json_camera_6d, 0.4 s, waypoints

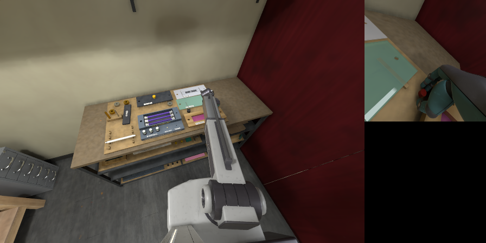R 277 -135 1115, -1 60 80, 91 -31 25, 28, tips 15 26 122, 24 69 123, 7 69 123, -8 31 79, -18 32 70. Base. Camera 1658, 0 -60 -80
{"arm": {"position": [0.277, -0.135, 1.115], "rotation": [-0.405, -0.733, 0.546, 0.914, -0.315, 0.254], "gripper": 0.028, "thumb": [0.015, 0.026, 0.122], "index": [0.024, 0.069, 0.123], "middle": [0.007, 0.069, 0.123], "ring": [-0.008, 0.031, 0.079], "little": [-0.018, 0.032, 0.070]}, "base": [0.000, 0.000, 0.000]}

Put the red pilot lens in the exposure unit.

{"arm": {"position": [0.277, -0.135, 1.115], "rotation": [-0.405, -0.733, 0.546, 0.914, -0.315, 0.254], "gripper": 0.011, "thumb": [0.015, 0.035, 0.122], "index": [0.024, 0.059, 0.122], "middle": [0.007, 0.060, 0.123], "ring": [-0.008, 0.031, 0.078], "little": [-0.018, 0.032, 0.071]}, "base": [0.000, 0.000, 0.000]}
